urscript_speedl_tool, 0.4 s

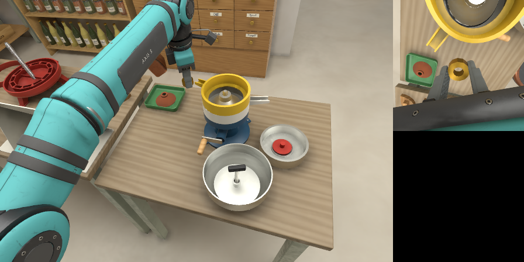R -87 481 593, 0 100 0, 22 0 -97, 33. Camera 721, -9 78 62, 99 12 0

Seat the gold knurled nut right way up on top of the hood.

speedl(in_tool([0.174, 0.104, 0.001, 0.00, 0.00, -0.52]), a=5)
rq_move(202)
